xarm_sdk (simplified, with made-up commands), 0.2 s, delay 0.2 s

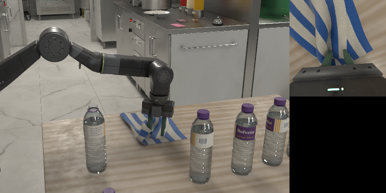R 508 -575 18, -2 6 -100, 28 -96 -6, 36. Camera -544 -1106 608, 82 45 -36, 48 -88 -1
arm.set_servo_cartesian([508.1, -574.9, 18.2, -176.4, 0.0, 16.5])
arm.set_gripper_position(277)

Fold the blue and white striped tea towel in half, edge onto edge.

arm.set_servo_cartesian([511.4, -586.1, 46.8, -176.8, 0.1, 16.5])
